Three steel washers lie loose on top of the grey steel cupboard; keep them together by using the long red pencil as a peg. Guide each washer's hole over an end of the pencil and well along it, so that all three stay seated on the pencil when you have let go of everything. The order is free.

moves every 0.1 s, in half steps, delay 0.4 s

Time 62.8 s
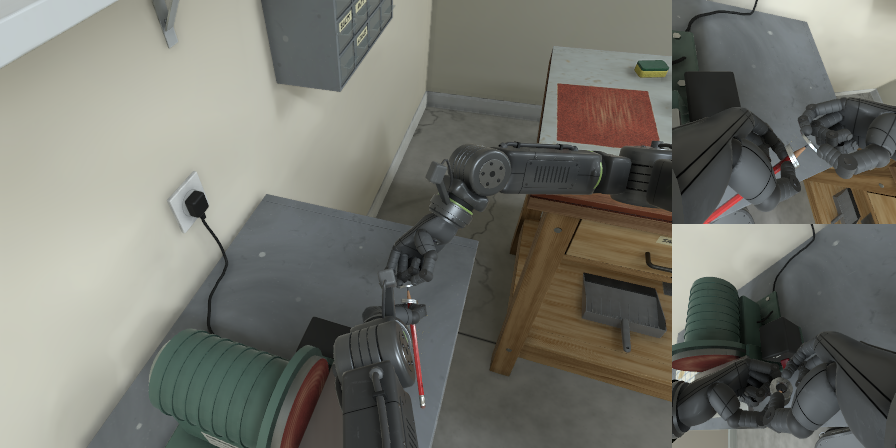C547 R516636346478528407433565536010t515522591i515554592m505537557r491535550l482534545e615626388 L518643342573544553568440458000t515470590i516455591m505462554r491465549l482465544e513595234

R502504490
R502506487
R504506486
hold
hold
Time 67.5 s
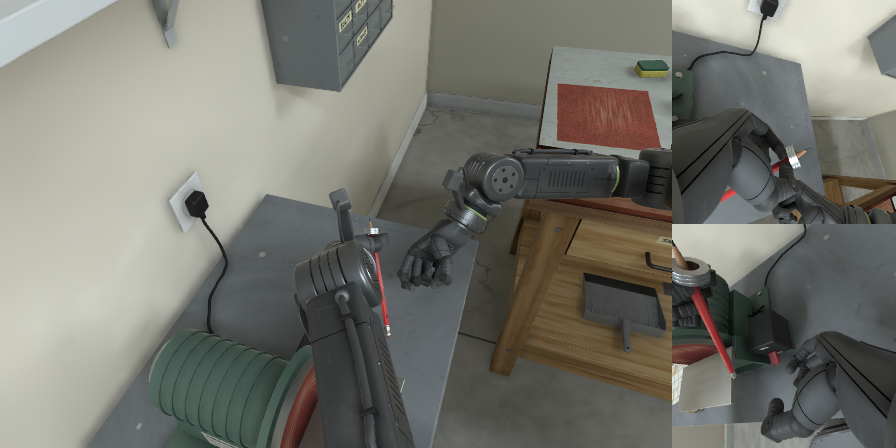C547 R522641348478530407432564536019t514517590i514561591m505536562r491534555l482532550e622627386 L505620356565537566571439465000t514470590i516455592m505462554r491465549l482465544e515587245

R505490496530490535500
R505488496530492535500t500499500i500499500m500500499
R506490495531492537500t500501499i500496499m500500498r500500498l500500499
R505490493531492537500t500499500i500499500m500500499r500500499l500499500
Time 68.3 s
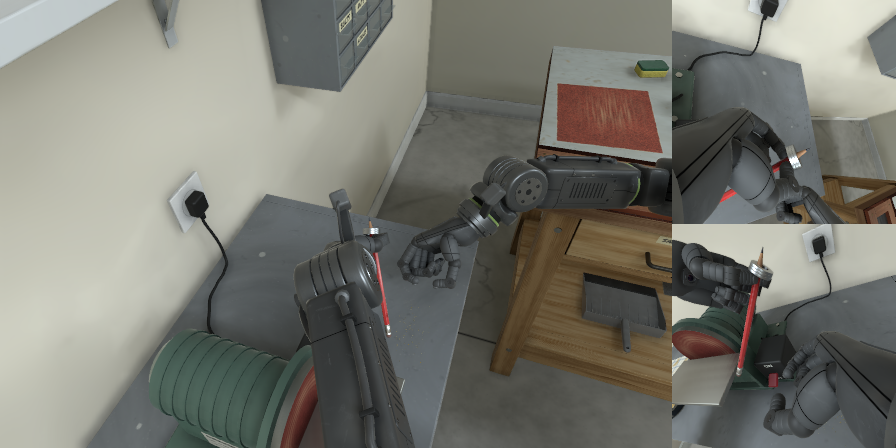C547 R523640348472550418412521543011t514522590i515554591m505537562r492534555l482533550e628629383 L505620356565537566571439465000t514470590i516455592m505462554r491465549l482465544e515587245

R505490493531496537500t500500501
R505490493528496536500
R505490493528498536500
R503492495529498538500
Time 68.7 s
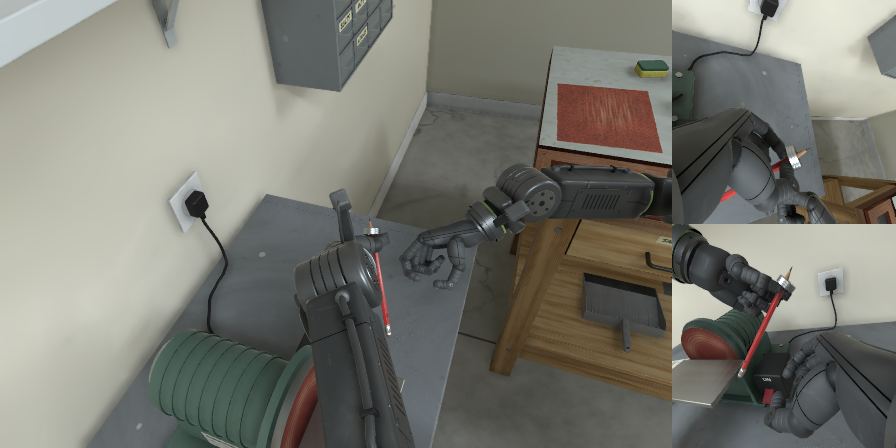C547 R523638348464558427409494541010t515523590i515555591m505536562r492534555l482532550e632631380 L505620356565537566571439465000t514470590i516455592m505462554r491465549l482465544e515587245

R502492493531498537500
R504492492531498537500
R502492490531500537500
R502492490529500538500
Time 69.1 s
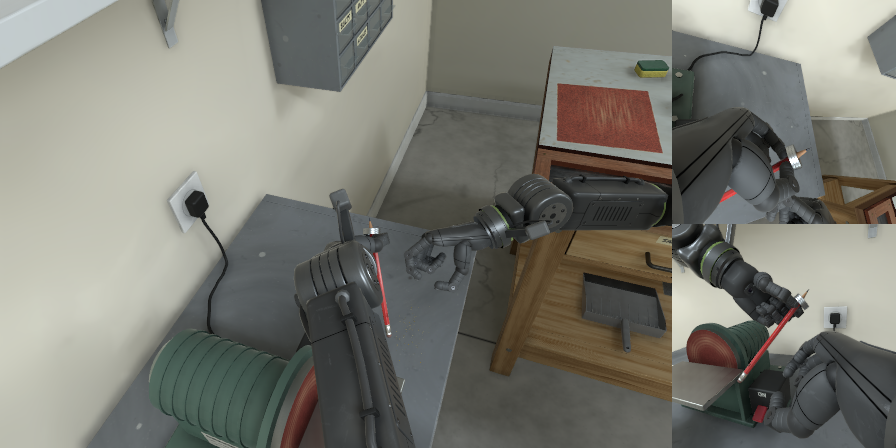C547 R523637348452561437412468536011t515523591i515556591m505537562r492534556l482532550e636633376 L505620356565537566571439465000t514470590i516455592m505462554r491465549l482465544e515587245

R502492490531500537500
R504494492531502537500
R502494493531502537500
R501494492531502537500
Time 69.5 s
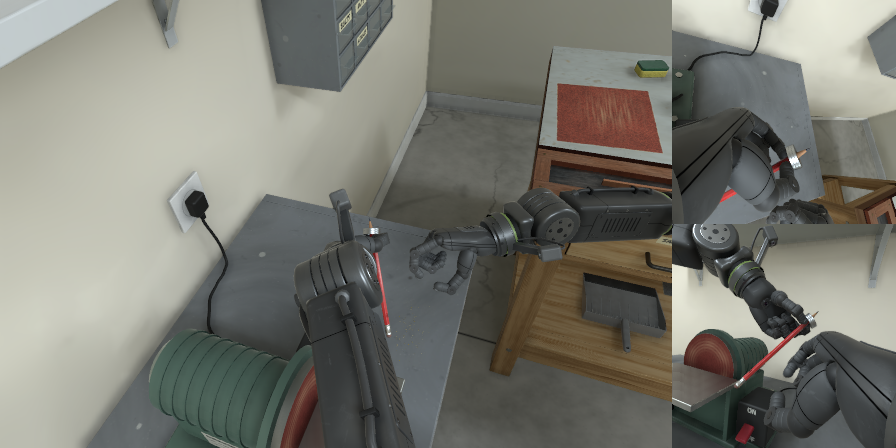C547 R522636347439560448421444527011t515523591i515556591m505537562r492534556l482532550e640634374 L505620356565537566571439465000t514470590i516455592m505462554r491465549l482465544e515587245

R499494490533502535500
R499494490533504535500
R499492490531504534500
R501492489531504534500
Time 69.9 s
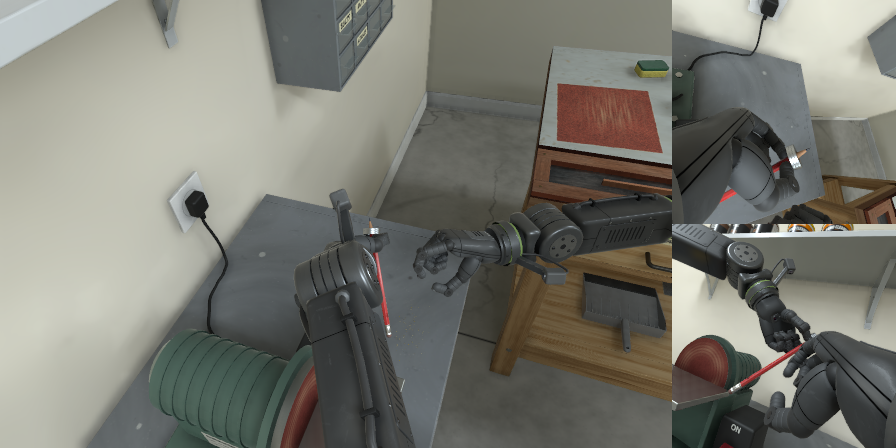C547 R522635347427555460436425515011t515523591i515556591m505537562r492534556l482532550e642633374 L505620356565537566571439465000t514470590i516455592m505462554r491465549l482465544e515587245

R501494489533504533500
R498494488536506533500
R497494490536506533500 Lt502497499i501504497
R497494490537506532500
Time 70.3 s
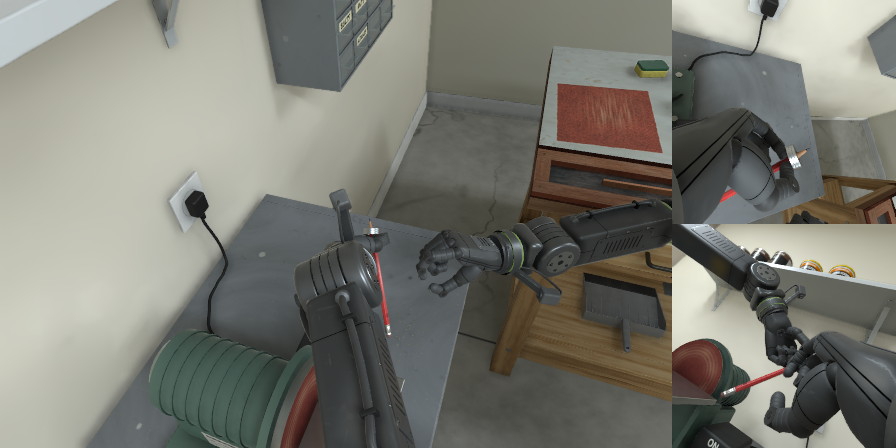C547 R521633346416545471453412500011t515523591i515556591m505537562r492534556l482532550e641633374 L505620356565537566571439465000t514470590i516455592m505462554r491465549l482465544e515587245

R498496488536508530500
R497494487537508529500
R497494487538508526500
R494494487539508525500
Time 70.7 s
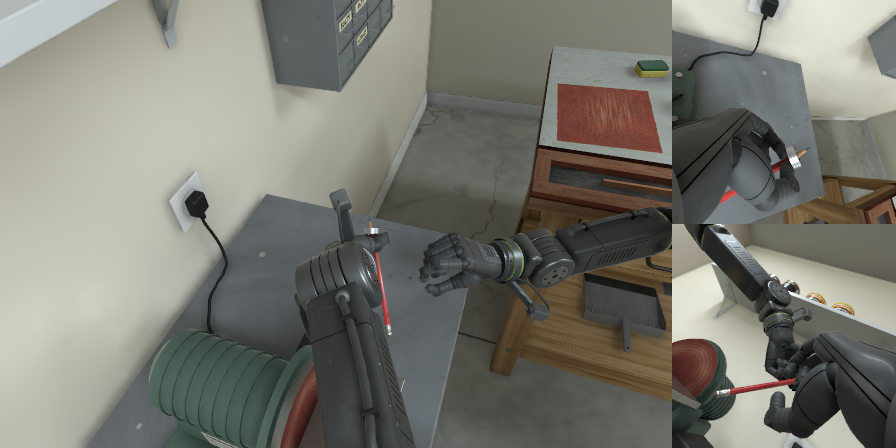C547 R520632345407533482470406482011t515523591i515556591m505537562r492534556l482532550e640634373 L505620356565537566571439465000t515470590i516455592m505462554r491465549l482465544e515587245

R494496487541510523500
R494496487541510523500
R494494487541512520500
R496494485540510516500
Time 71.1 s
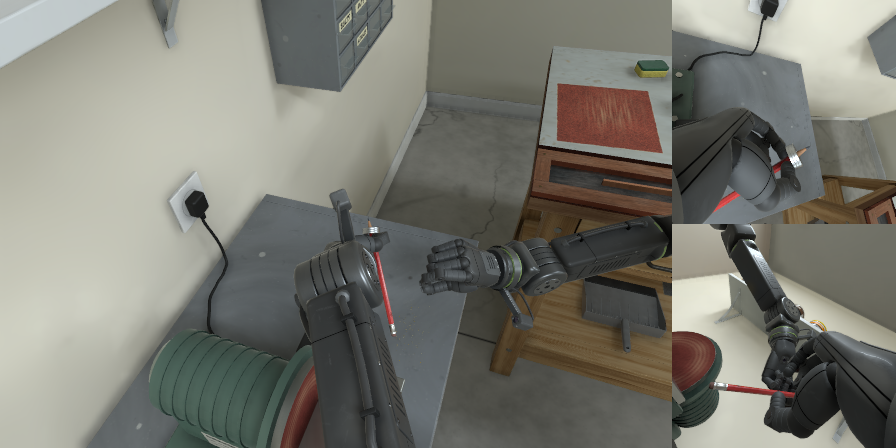C547 R519631343402520493484409463011t515523591i515556591m505537562r492534556l482532550e638637372 L505620356565537566571439465000t515471590i517455591m505462554r491465549l482465544e515587245

R497496487534510513500
R497496490528508508500
R499498493517504504500
hold
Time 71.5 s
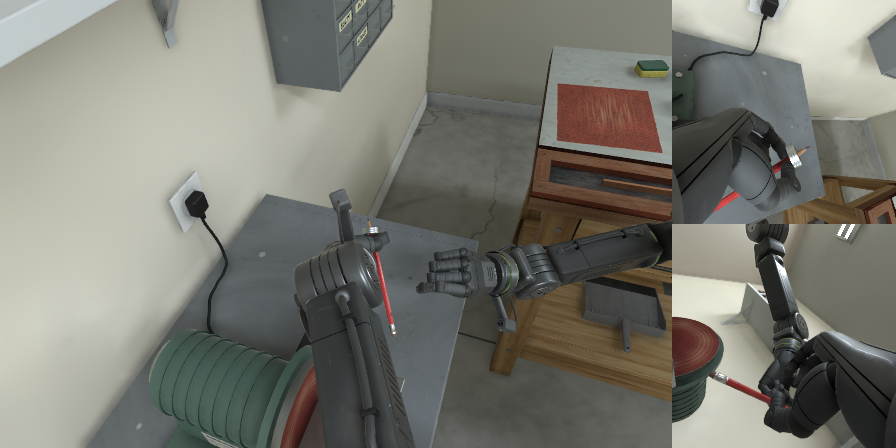C547 R518630342400508503491419442011t515523591i515556591m505537562r492534556l482532550e636640370 L505620356565537566571439465000t515471590i517455591m505462554r491465549l482465544e515587245

hold
hold
R484502500507504502500
R467504502514506504500
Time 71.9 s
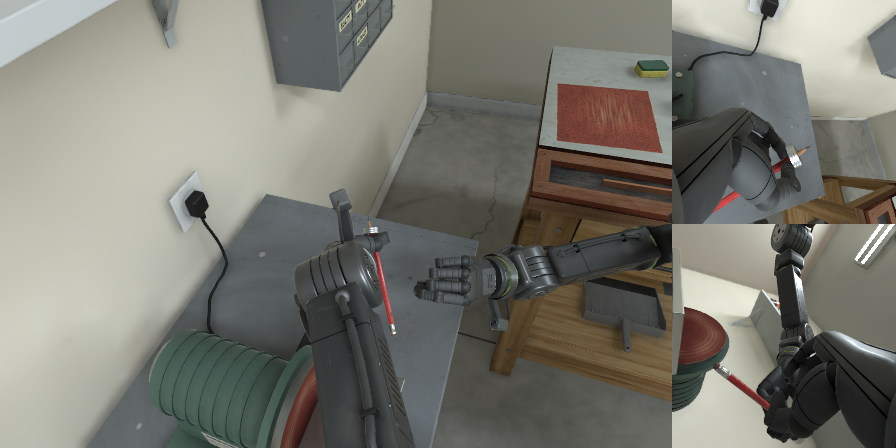C547 R517630341400503508492428431011t515523591i515556591m505537562r492534556l482532550e635641369 L505620356565537566571439465000t515471590i517455591m505462554r491465549l482465544e515587245

R454504502515506506500
R452504502514506504500
R457502502
R464500501
R479498500
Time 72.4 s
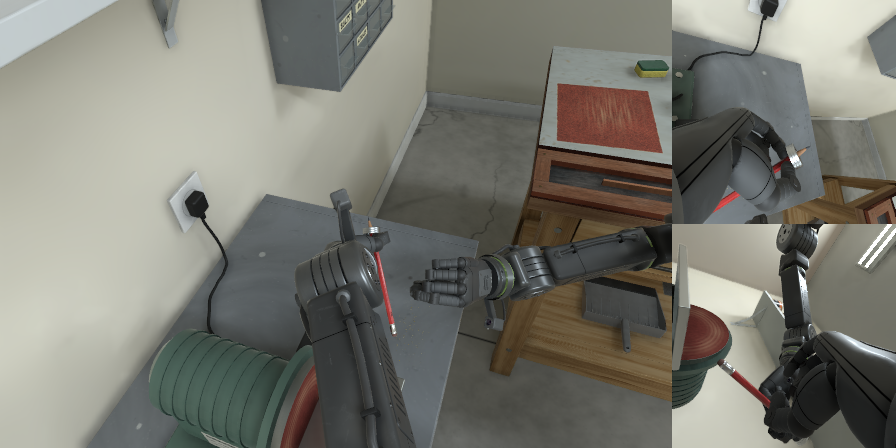C547 R515630341400502510492430429011t515523591i515556591m505537562r492534556l482532550e633642369 L506620356565537566571439465000t515471590i517455591m505462554r491465549l482465544e515587245

hold
R499498498
Rt500503500i500498501
Rt500505500i500495501
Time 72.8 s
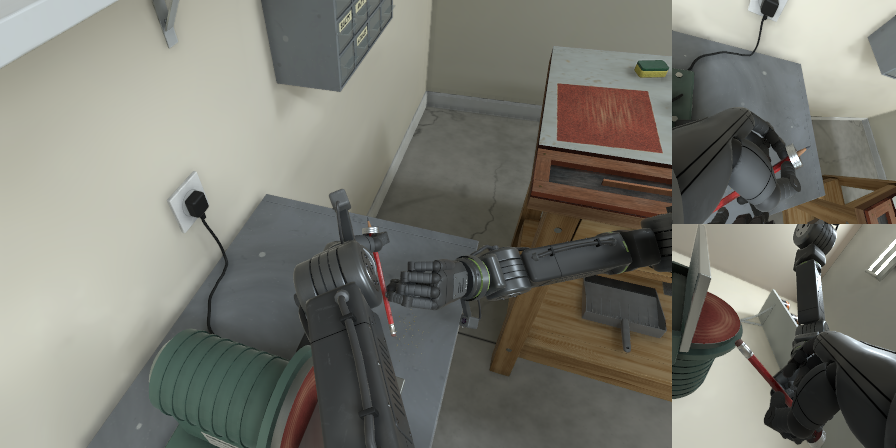C547 R507631342401499512491435425011t515523591i515556591m505537562r492534556l482532550e625644370 L505620356565537566571439465000t515471590i517455591m505462554r491465549l482465544e515587245

Ri500495500
Ri501494500
Ri501494500
Rt500501500i501495500
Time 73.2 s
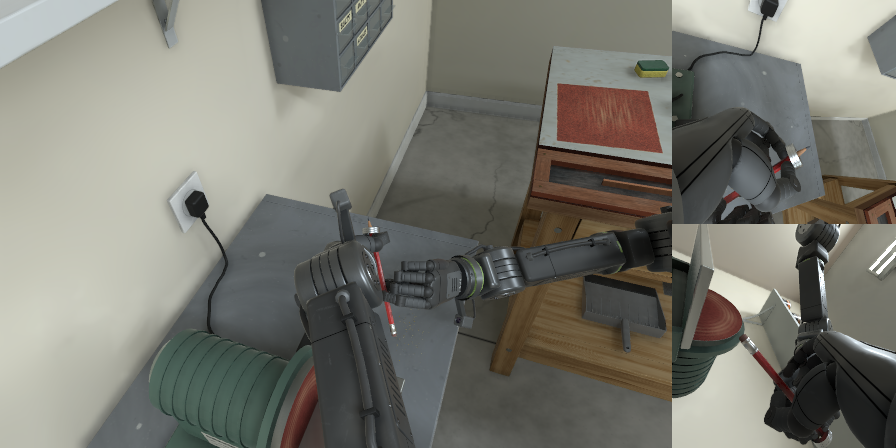C547 R505631342401500512491435425009t515524591i515555592m505537562r492534556l482532550e624644370 L505620356565537566571439465000t515471590i517455591m505462554r491465549l482465544e515587245

Rt500501500i501494500
Rt500503499i500495499
Rt500501499i500498499 Lt501496498i500503499
Rt500504497i500497497m500500498r500500498l501501499
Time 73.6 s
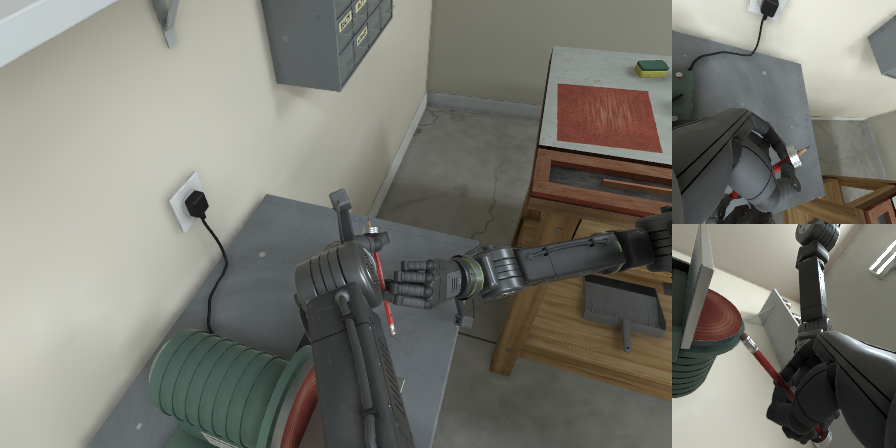C547 R505631342401500512491435425002t515528591i516548592m505537562r492534556l482532550e624644370 L505620356565537566571439465000t515471590i517455591m505462554r491465549l482465544e515587245

Ri501497497m500500497l501500498
Rt501505498i501495497r500500497
Rm500500497l500500498
Rm500500497r500500498l501500498
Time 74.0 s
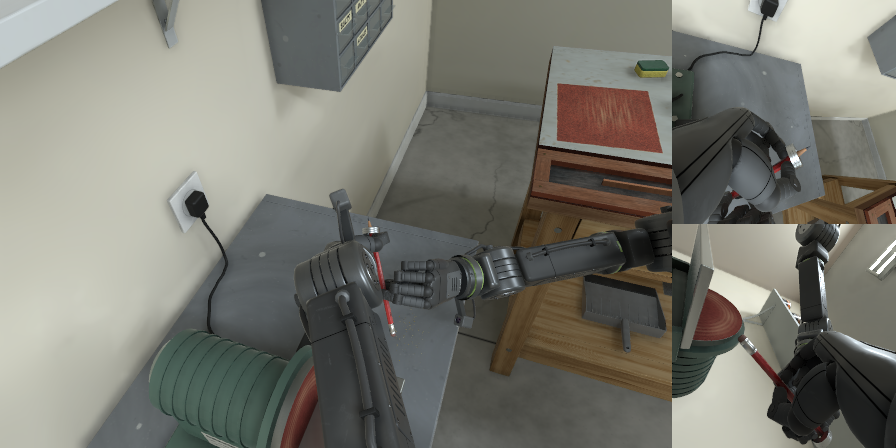C547 R505631342401500512491435425000t515528591i516545592m505537562r492534555l482532550e624644370 L505620356565537566571439465000t515470590i516455592m505462554r491465549l482465544e515587245

Ri501496498r500500498
Rm500500497r500500498l500500498
hold
Rm500500498r500500498 Lt501498499i500502499
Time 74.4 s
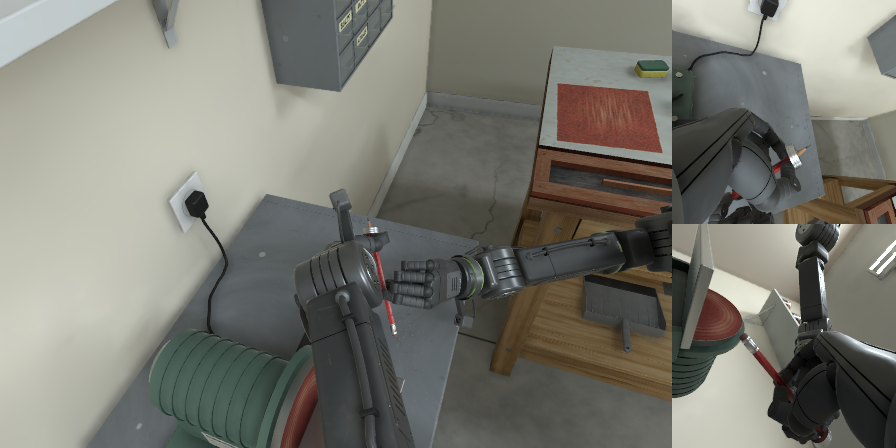C547 R505631342401500512491435425000t515529590i516545592m505537559r492534553l482533547e624644370 L505620356565537566571439465000t515470590i516455592m505462554r491465549l482465544e515587245

Lt500500501i500501500
Rm500501499r500501498l500501499 Lt500501500i500499500
Lt500502500i500498500
Lt500502499i500497499
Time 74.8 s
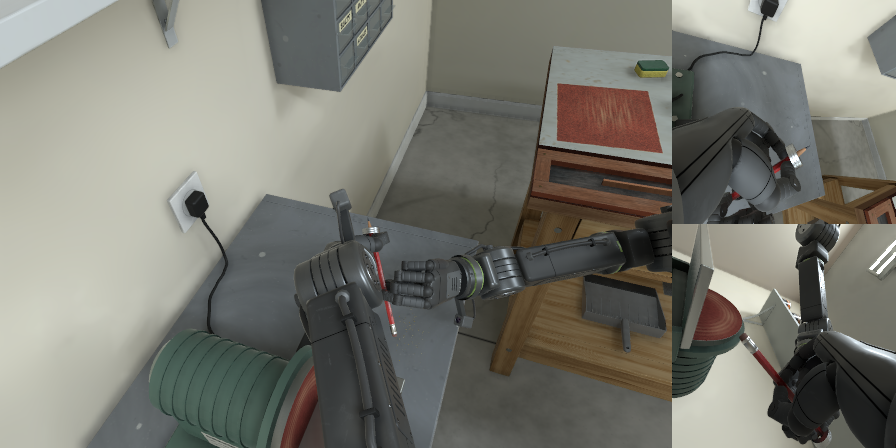C547 R505631342401500512491435425000t515529590i516545592m506537555r492534551l482533545e624644370 L505620356565537566571439465000t515470590i516455592m505462554r491465549l482465544e515587245

Lt500503500i500497500
Lt500506501i499492500m500501503r500500502l500501502
Lt500504500i499494500m500500505l500501503
Lt500501500m500500505r500501505
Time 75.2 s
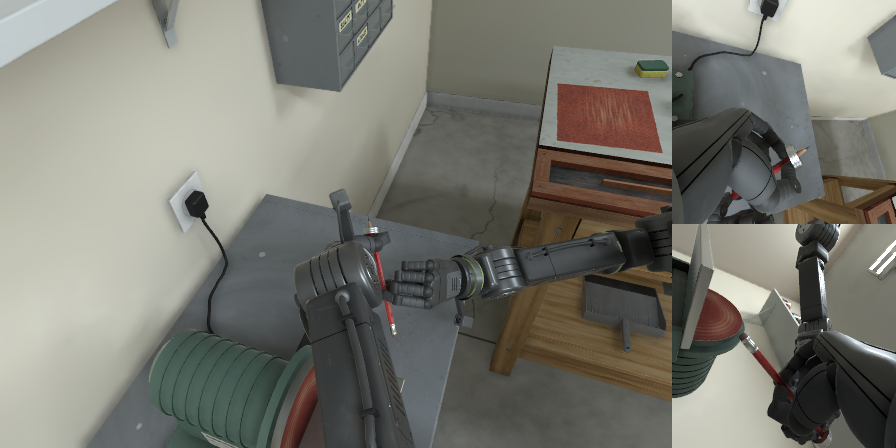C547 R505631342401500512491435425000t515529590i516545592m505538554r492534549l482534544e624644370 L505620356565537566571439465002t515472590i516453592m505462554r491465549l482465544e515587245

Lm500500505l501502503
L505502493m500501504r500501504
L507510486r500500502l501501502
L510516478r500500502l500500501
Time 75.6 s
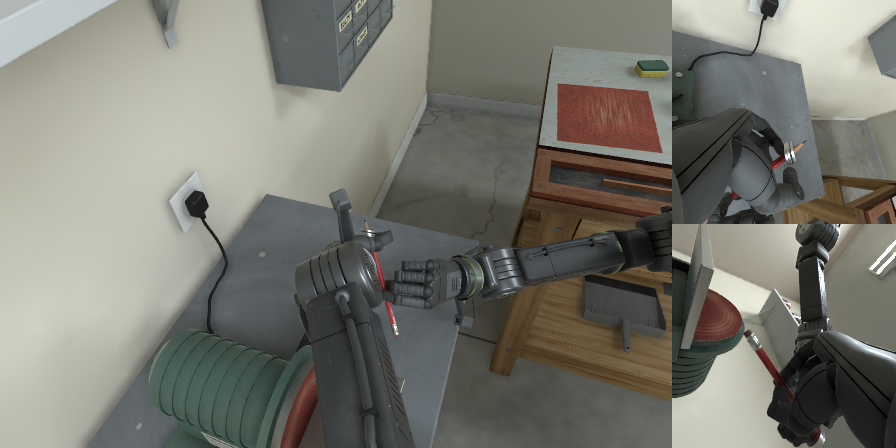C547 R505631342401500512491435425000t515529590i516545592m505538554r492535549l482534544e624644370 L505620356565537566571439465010t515477590i515446592m505463557r491465550l482466546e515587245

L509520474
L504518468t499501500i499499500l500499501
L493512461
L485502458t499503500i499497500
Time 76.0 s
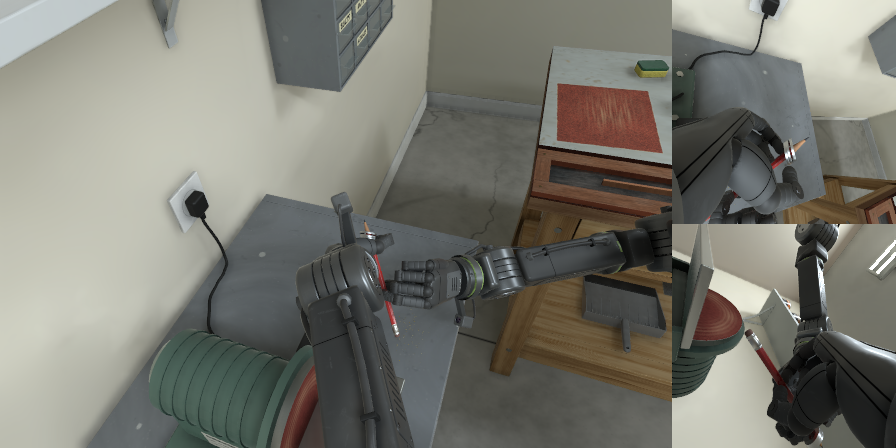C547 R505631342401500512491435425000t515529590i516545592m505538554r492535549l482534544e624644370 L506621355565537566571439465008t515476590i515446592m505464562r491466555l482468549e515587244

L478494456t500502500
L481492461
hold
hold
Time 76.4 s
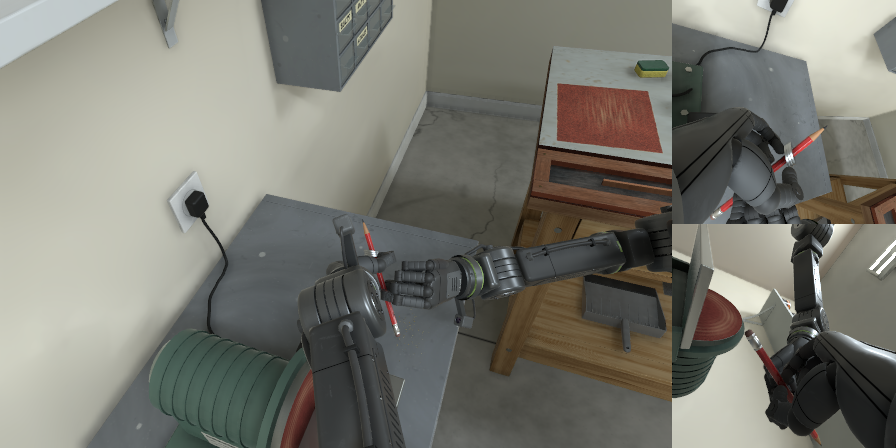C547 R505631342401500512491435425000t515529590i516545592m505538554r492535549l482534544e624644370 L506624350565537566571439465010t514476590i514445592m505464562r491466556l482467550e513588239

hold
hold
R509518495501502492500 L485488492503500500500
R515538493501504483500 L467474486
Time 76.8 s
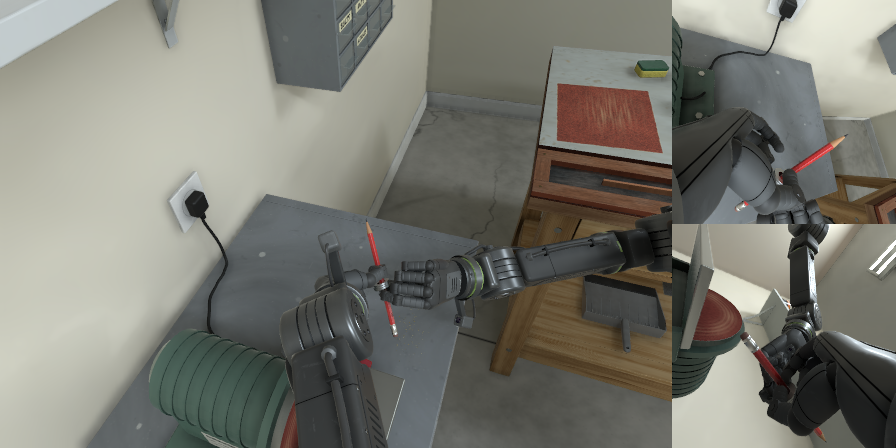C547 R505631342401500512491435425000t515529590i516545592m505538554r492535549l482534544e624644370 L502623344565537566571439465012t514478590i514442592m505464562r491466556l482467550e512589234

R523558491502508472500 L447458477e500490497
R528570490503510463500 L436448473
R531574490501510457500 L440450475
R529572491501510455500 L449458480498500501500
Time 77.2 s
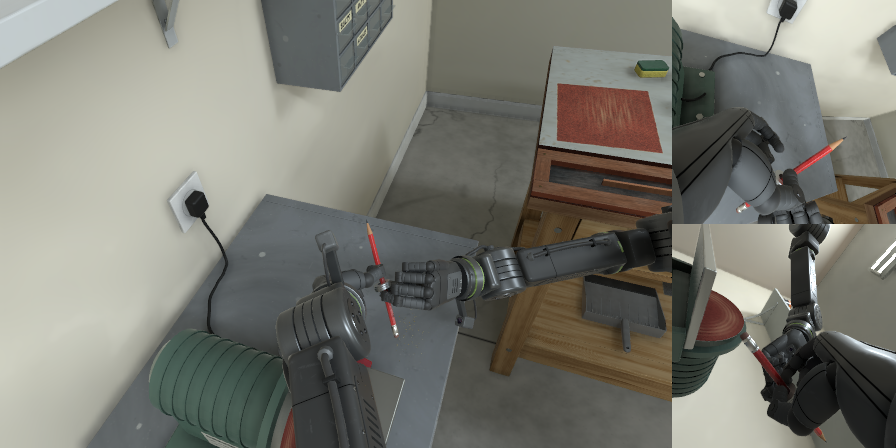C547 R506632342401502513489435425000t515529590i516545592m505538554r492535549l482534544e624644370 L501622344565537567571439464012t514478590i514442592m505464562r491466556l482467550e512589234

R525566492500510453500 L470474486
R522562495501510452500
R519556494501510452500
R518550493503510453500
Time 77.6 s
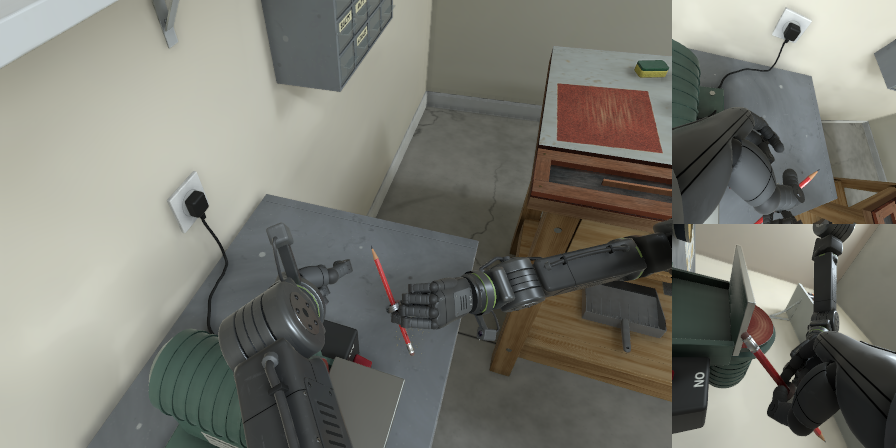C547 R510645341404522518472440426000t515529590i516545592m505538554r492535549l482534544e630644368 L491614340565537567571439464012t514478590i514442592m505464562r491466556l482467550e512587234

R515546493503510453500
R512542495501510452500
R510538497501510452500
R509536498501508452500
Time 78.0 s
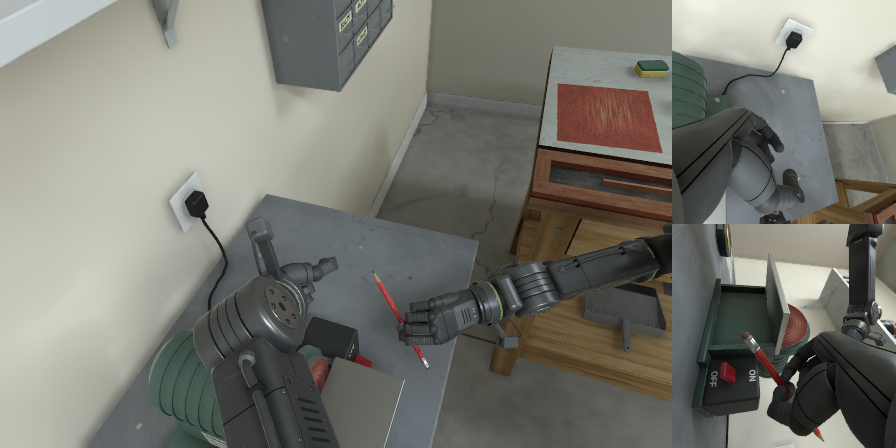C547 R514657341415548524452450428000t515529590i516545592m505538554r492535549l482534544e633643367 L488612339565537566571439464012t514478590i514442592m505464562r491466556l482467550e512586235

R507534496500508453500
R505532496501508455500e450510506
R505532496503508453500e443514501
R502530496501508452500
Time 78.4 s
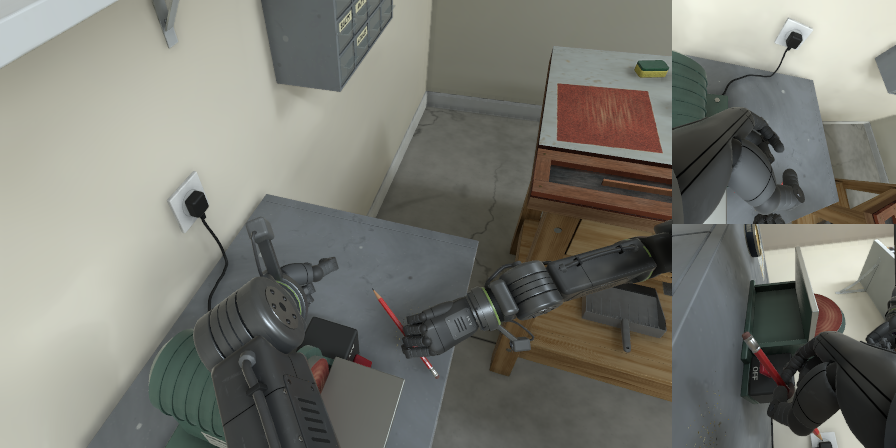C547 R516665340433569528436466431000t515529590i516545592m505538554r492535549l482534544e631644368 L488612339565537566571440464012t514478590i514442592m505464562r491466556l482467550e512586235

R502526496498508454500
R500524497492506460500
R500520500486504468500
R500518500481500474500
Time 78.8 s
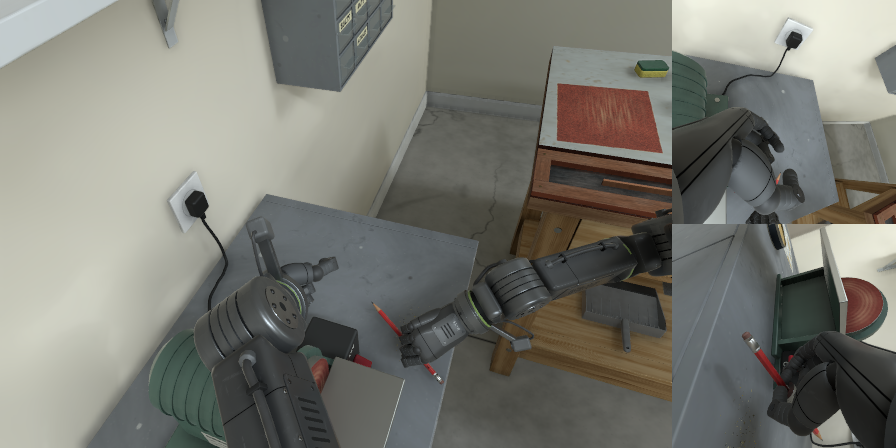C547 R517671340456584531426485434000t515529590i516545592m505538554r492535549l482534544e623645369 L488612339565537566571440465012t514478590i514442592m505464562r491466556l482467550e512586235

R500516503480500480500
R498516501480500483500
R500518500
R502518499492500494500
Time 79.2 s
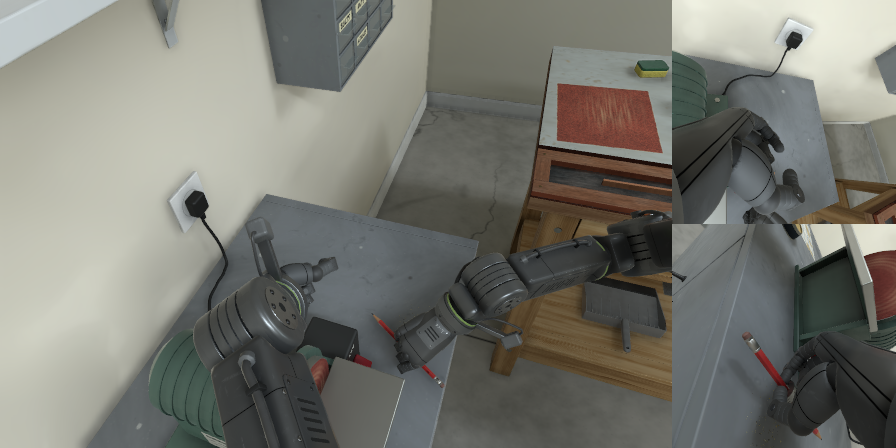C547 R518676340477593527422499437000t515529590i516545592m505538554r492535549l482534544e614646370 L487612339565537566571439465012t514478590i514442592m505464562r491466556l482467550e512586235

R503514497
hold
hold
hold
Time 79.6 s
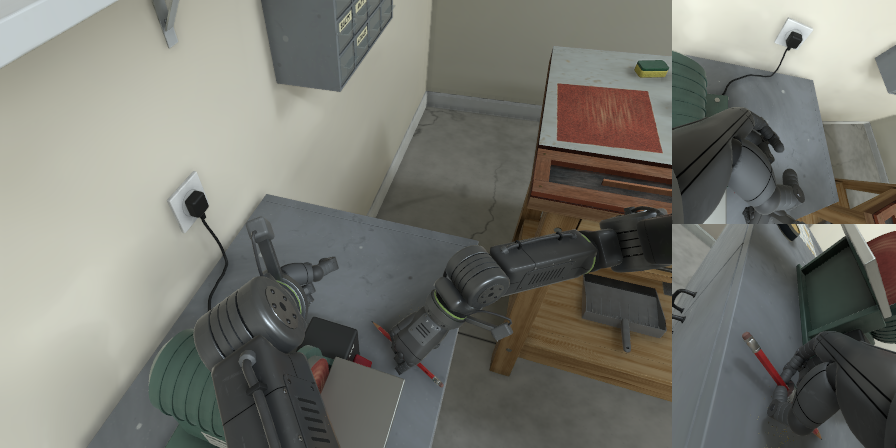C547 R518680340486597517422500437000t515529590i516545592m505538554r492535549l482534544e611645371 L488612340565537566571440464012t514478590i514442592m505464562r491466556l482467550e512586235

hold
hold
hold
Rt500502499i500497498r500501500l500501500
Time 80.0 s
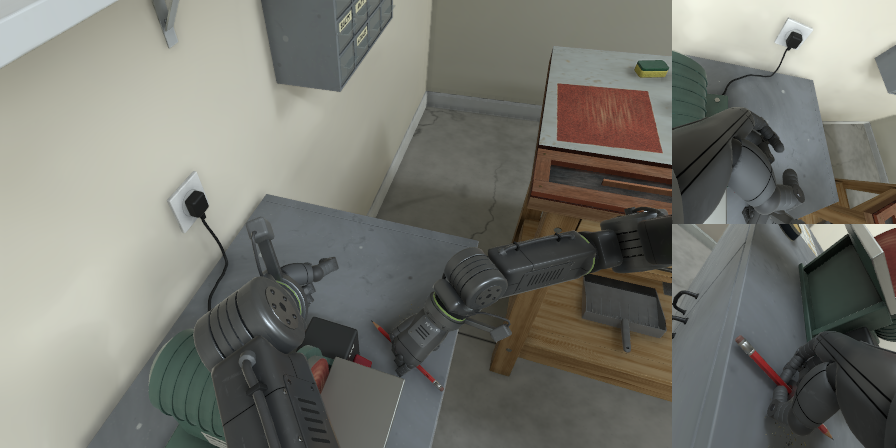C547 R518681340487598516422500437000t515529590i516545592m505538554r492535549l482534544e611646371 L488612339565537566571440464012t514478590i514442592m505464562r491466556l482467550e512586235

Rt500501500i500499500r500501500l500501500
Rt500499500i500501500r500499500l500499500
Rt500499500i500502500r500499500l500499500
Rt500498500i500502500
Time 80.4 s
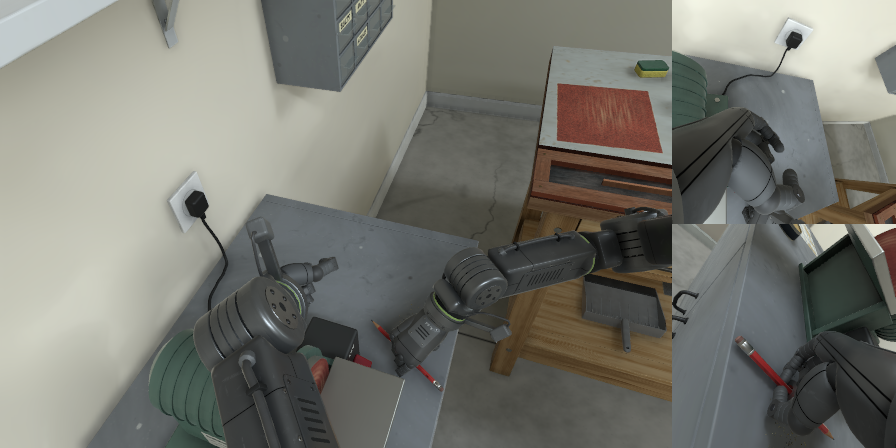C547 R518681340487598516422500437000t515529590i516545592m505538554r492535549l482534544e611646371 L488612339565537566571440464012t514478590i514442592m505464562r491466556l482467550e512586235

Rt500497500i500503500
Rt500493501i499509500m500499502r500500502l501500501
Rt500495500m500499505r500500503
Rt500498500m500500505r500499503l501500504
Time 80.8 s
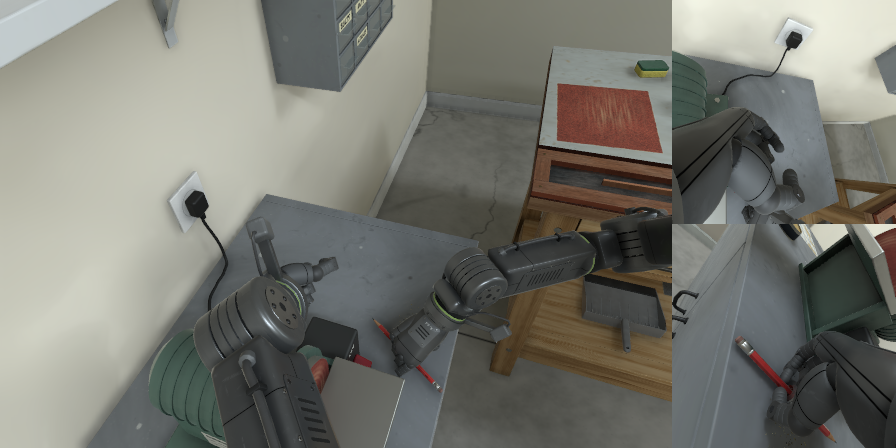C547 R518681340487598516422500437002t515528590i516546592m506538554r492534549l482533544e611646371 L488612339565537566571440464012t514478590i514442592m505464562r491466556l482467550e512586235

Rm500500505r500499503
R502490499t499500500i499501500m500500502
R502472499m500500503r500500502
R503454500495496504500t499496500i499504500m500500503l500500502
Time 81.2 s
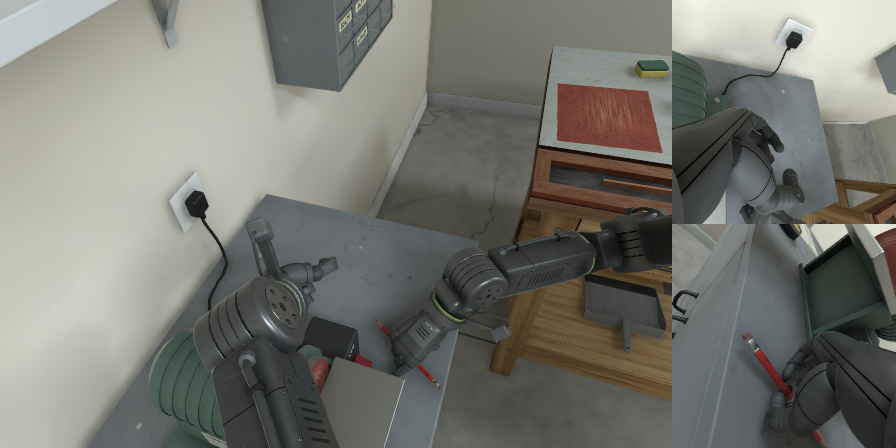C547 R518681340487598516422500437011t515522591i515555592m506537557r492534551l482533545e611646371 L488612339565537566571440464012t514478590i514442592m505464562r491466556l482467550e512586235

R507446505485490507500t499491500i499510499r500500501
R512440511477484509500t498489501i499511499r500500501
R516426516477484509500t498492500
R517418517r500501501
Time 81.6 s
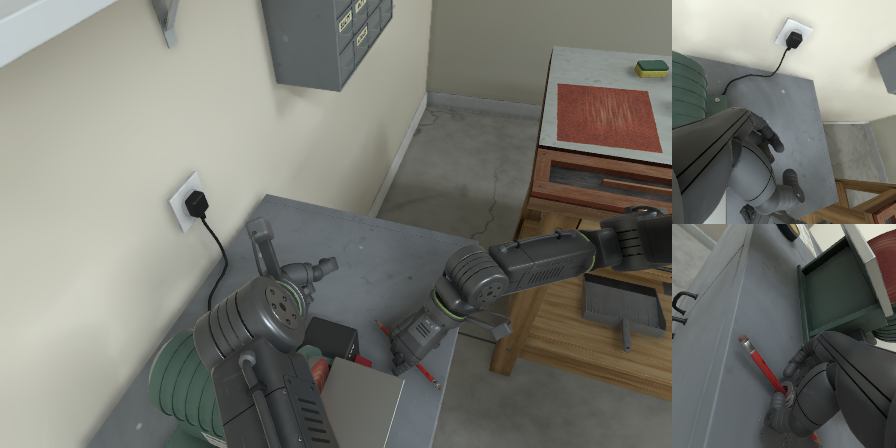C547 R518679340486598516422500437012t514522591i514556592m506537561r492533554l482533548e611645372 L488612339565537566571440464012t514478590i514442592m505464562r491466556l482467550e512586235

R515424508503502497500t500499499
R510444502518512493500
R506462498523516491500t501500500
R504478499520514493500e471492506
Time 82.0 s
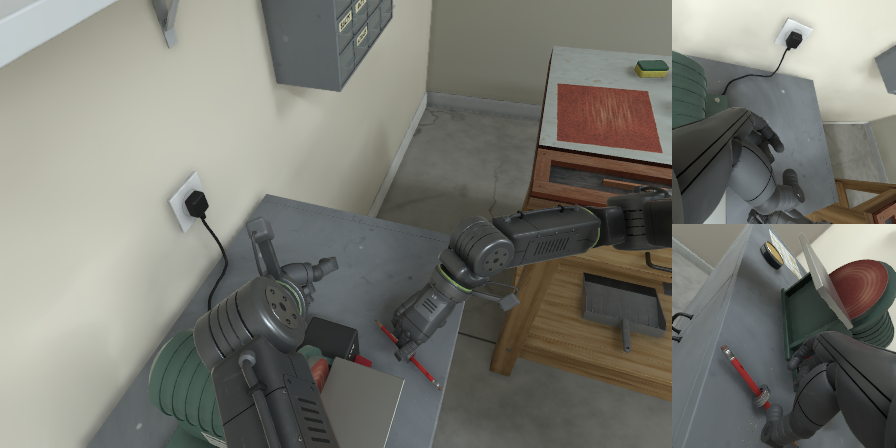C547 R520668342480598504428488432028t512512591i513567591m506537563r492533555l482533550e613640377 L488612340565537566571440464012t514478590i514442592m505464562r491466556l482467550e512586235

R504488499512508495500e480492507
Re490494503
hold
hold
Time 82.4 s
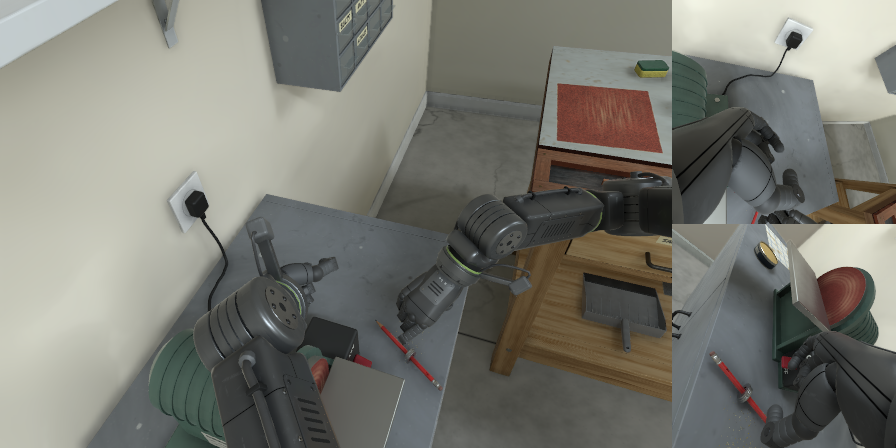C547 R521659343485598513424496435028t513511591i513568591m506537563r492534555l482533550e611636381 L487612339565537566571440464012t514478590i514442592m505464562r491466556l482467550e512586234

hold
hold
hold
hold
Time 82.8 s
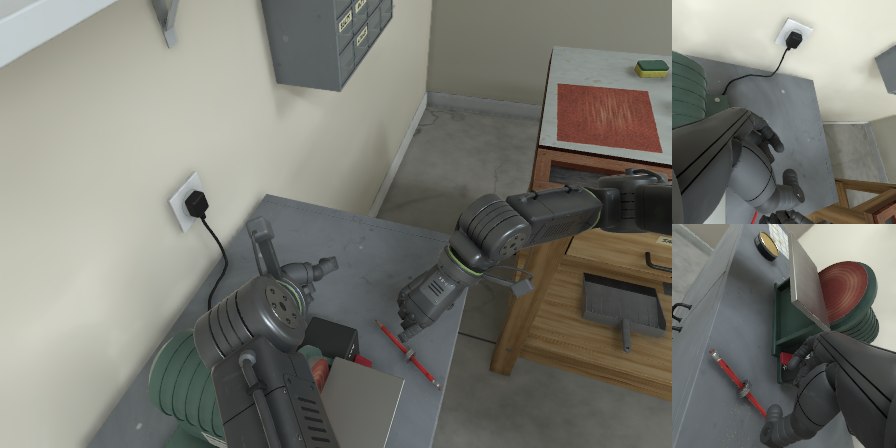C547 R522658343486598516422500437028t513511591i513568591m506537563r492534555l482533550e609635382 L488612340565537566571440464012t514478590i514442592m505464562r491466556l482467550e512586235

hold
hold
hold
hold
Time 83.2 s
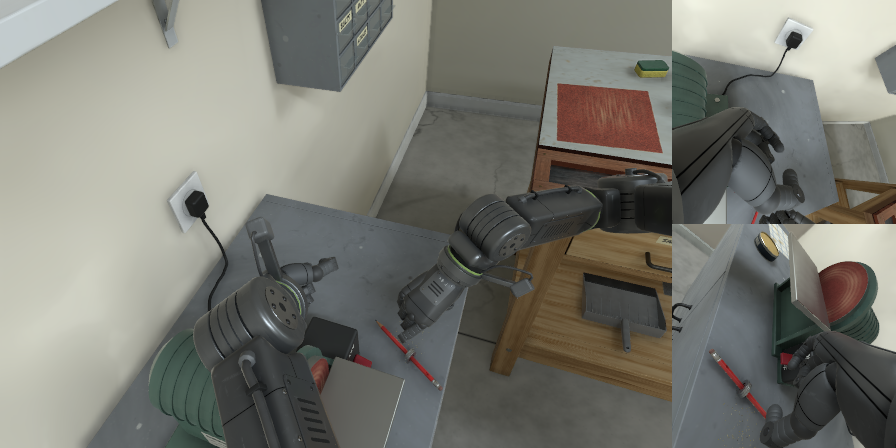C547 R522658343486598516422500437028t513511591i513568591m506537563r492534555l482533550e609635382 L487612339565537566571440464012t514478590i514442592m505464562r491466556l482467550e512586235

hold
hold
hold
hold
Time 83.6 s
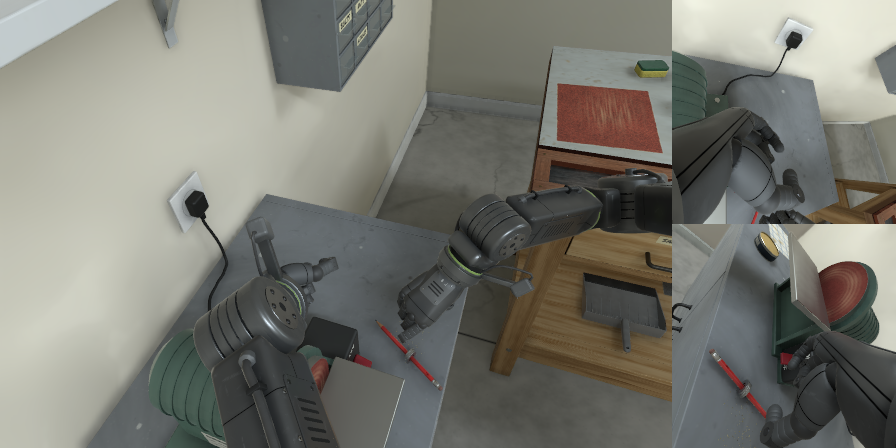C547 R522658343486598516422500437028t513511591i513568591m506537563r492534555l482533550e609635382 L488612340565537566571440464012t514478590i514442592m505464562r491466556l482467550e512586235

done
